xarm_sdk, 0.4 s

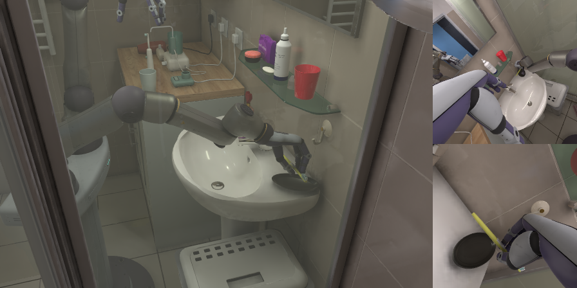R 793 -183 84, 35 -25 -90, 89 39 24, 5, tips 17 39 137, 23 60 138, 5 60 138, -13 60 134. L 318 44 474, 0 0 -100, -98 18 0, 106, tips 17 12 136, 28 -115 137, 6 -116 138, -18 -116 134. Camera 553 -1128 750, 0 85 -52, 100 0 1
right.set_servo_cartesian([793.2, -182.9, 84.0, 164.9, 21.0, 108.0])
right.set_gripper_position(40)
right.move_thumb(16.8, 38.8, 136.8)
right.move_index(23.2, 60.4, 137.8)
right.move_middle(5.5, 60.3, 137.8)
right.move_ring(-12.6, 60.0, 133.8)
left.set_servo_cartesian([318.2, 44.1, 473.9, -180.0, 0.1, -100.3])
left.set_gripper_position(850)
left.move_thumb(16.5, 12.1, 135.8)
left.move_index(28.4, -114.9, 137.3)
left.move_middle(5.5, -115.6, 137.8)
left.move_ring(-17.6, -116.0, 133.8)

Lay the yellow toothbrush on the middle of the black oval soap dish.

right.set_servo_cartesian([806.9, -172.1, 56.3, 164.9, 21.7, 108.2])
right.set_gripper_position(0)
right.move_thumb(15.3, 52.1, 132.7)
right.move_index(23.1, 54.1, 135.4)
right.move_middle(5.5, 54.5, 135.0)
right.move_ring(-12.6, 58.3, 132.9)
left.set_servo_cartesian([318.1, 44.2, 473.9, -180.0, 0.0, -100.3])
